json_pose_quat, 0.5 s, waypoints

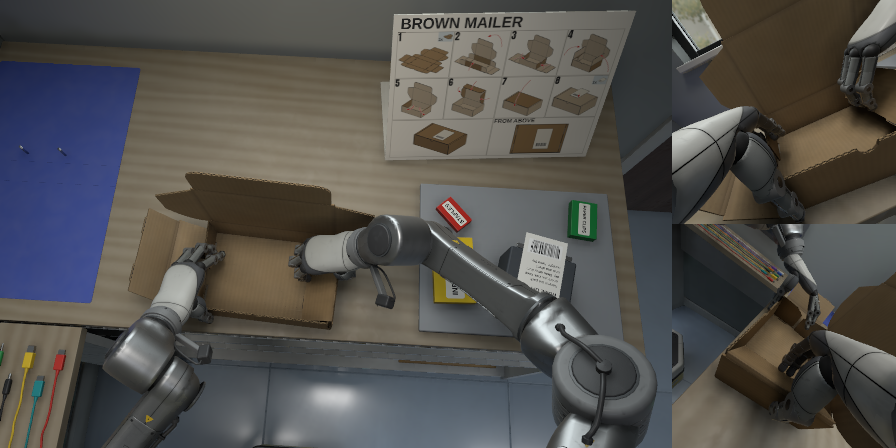R 615 -83 911, 0 1 -100, 6 100 1, 47, tips 13 19 134, 24 82 135, 7 84 136, -11 80 132. L 582 119 907, 21 -21 -96, -98 -3 -21, 103, tips 9 8 133, 25 -110 136, 8 -112 135, -12 -108 131. Base. Camera 378 -117 1882, 33 2 -94, 6 -100 0
{"right": {"position": [0.615, -0.083, 0.911], "rotation": [0.002, -0.028, -1.000, -0.006], "gripper": 0.047, "thumb": [0.013, 0.019, 0.134], "index": [0.024, 0.082, 0.135], "middle": [0.007, 0.084, 0.136], "ring": [-0.011, 0.080, 0.132]}, "left": {"position": [0.582, 0.119, 0.907], "rotation": [0.000, -0.701, 0.698, -0.147], "gripper": 0.103, "thumb": [0.009, 0.008, 0.133], "index": [0.025, -0.110, 0.136], "middle": [0.008, -0.112, 0.135], "ring": [-0.012, -0.108, 0.131]}, "base": [0.000, 0.000, 0.000]}

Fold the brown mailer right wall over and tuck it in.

{"right": {"position": [0.613, -0.088, 0.897], "rotation": [0.002, -0.028, -0.999, 0.015], "gripper": 0.000, "thumb": [0.018, 0.064, 0.120], "index": [0.023, 0.048, 0.125], "middle": [0.007, 0.063, 0.131], "ring": [-0.011, 0.072, 0.132]}, "left": {"rotation": [-0.002, -0.702, 0.697, -0.147], "gripper": 0.101, "thumb": [0.008, 0.008, 0.133], "index": [0.024, -0.109, 0.135], "middle": [0.007, -0.111, 0.136], "ring": [-0.011, -0.106, 0.132]}, "base": [0.000, 0.000, 0.001]}
